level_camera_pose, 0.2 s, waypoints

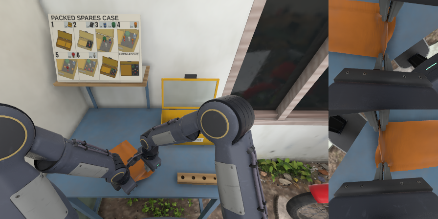R -80 661 316, -14 99 -5, -70 -6 71, 3. L -154 661 244, 6 99 13, 71 5 -71, 5. Base. Head 0 41. Camera 697, 0 66 75, 100 0 0
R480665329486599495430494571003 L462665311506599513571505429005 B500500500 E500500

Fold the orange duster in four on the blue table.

R479661330486599495430494571004 L461662312506599513570505429004
